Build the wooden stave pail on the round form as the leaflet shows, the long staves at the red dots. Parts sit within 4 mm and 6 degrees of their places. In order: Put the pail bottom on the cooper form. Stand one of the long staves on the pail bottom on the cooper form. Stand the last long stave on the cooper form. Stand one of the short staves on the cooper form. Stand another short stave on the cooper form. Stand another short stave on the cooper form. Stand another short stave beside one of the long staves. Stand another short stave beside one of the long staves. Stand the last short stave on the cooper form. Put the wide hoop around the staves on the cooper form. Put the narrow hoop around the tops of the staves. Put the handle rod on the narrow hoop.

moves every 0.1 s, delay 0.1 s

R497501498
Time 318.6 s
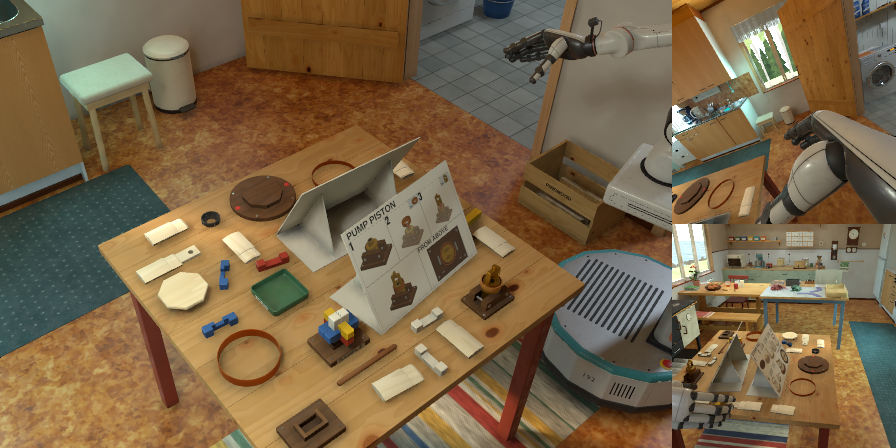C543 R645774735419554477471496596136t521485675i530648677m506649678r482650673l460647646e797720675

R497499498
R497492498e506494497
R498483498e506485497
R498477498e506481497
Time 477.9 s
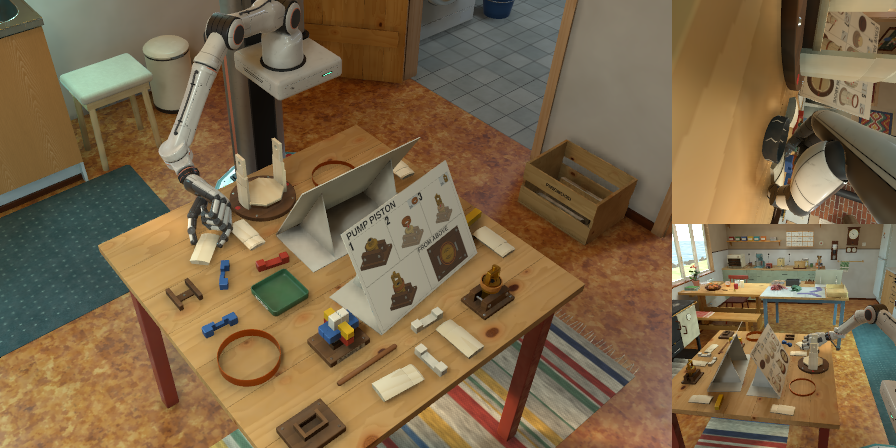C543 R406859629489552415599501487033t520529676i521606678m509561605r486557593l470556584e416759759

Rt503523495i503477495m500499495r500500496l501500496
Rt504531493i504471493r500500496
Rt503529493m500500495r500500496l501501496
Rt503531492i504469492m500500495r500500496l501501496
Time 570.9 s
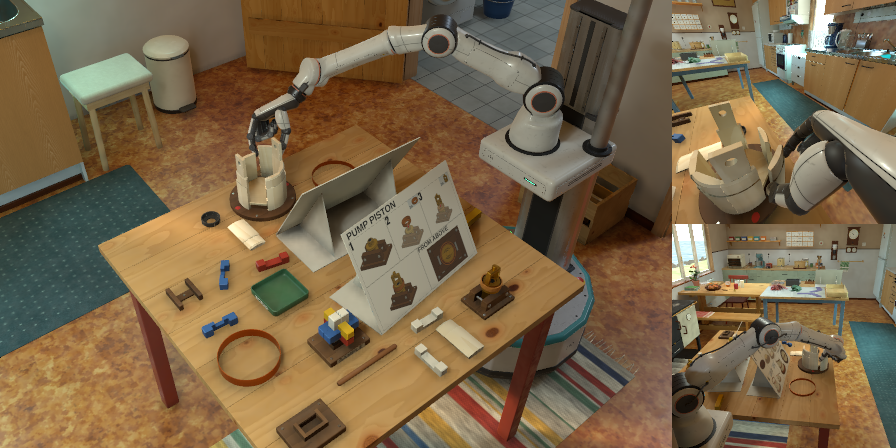C543 R447835706494582443401500511032t522530676i522603678m509564589r486561580l469560572e578746724

R500501495498499501500
R500501495498499500500
R500501495498499500500
R500502495498499500500
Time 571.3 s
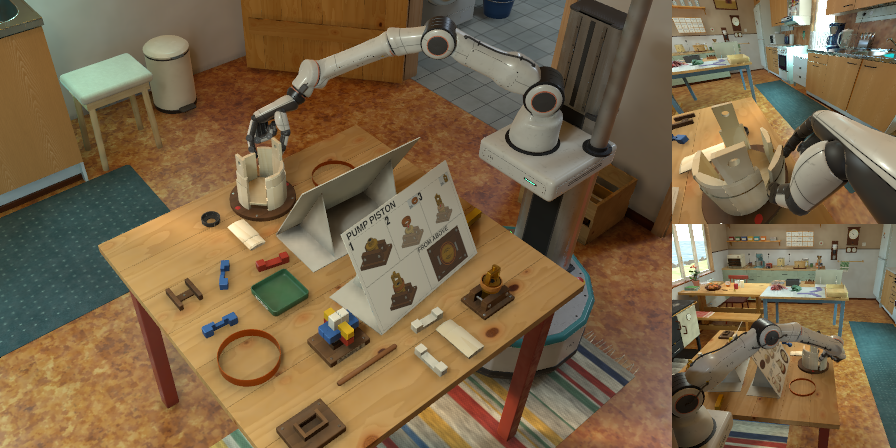C543 R447835704494581441400500510032t521531676i522603678m509564589r486561580l469560572e578747724

R500503496
R500503497499499501500
R501504498
R501500500500500500500
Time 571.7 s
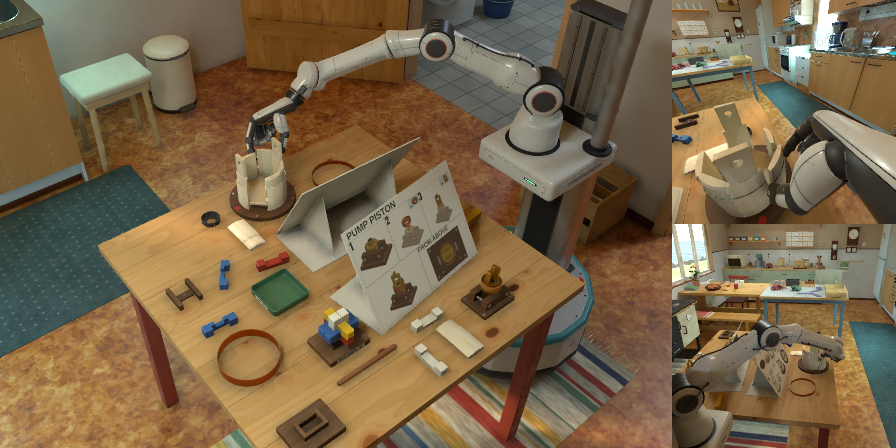C543 R446836702495580440400500508032t522531676i522603678m509564589r486561580l469560572e577749724

hold
hold
R502500499
hold
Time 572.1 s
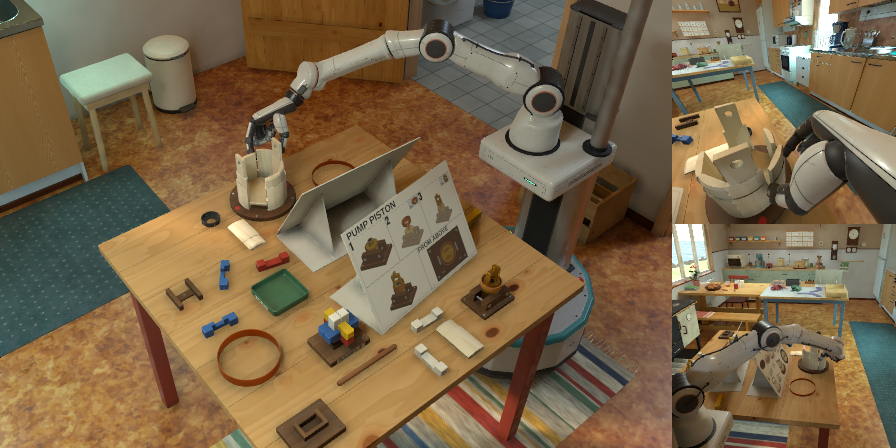C543 R446836702495580440400500508032t521531676i522603678m509564589r486561580l469560572e577750724

hold
Rt502528493i503472493
Rt501513498i501487498
Rt500499500i500501500
Rt500499500
Rt500499500i500502500
Rt500499500i500501500
Rt500497500i500503500
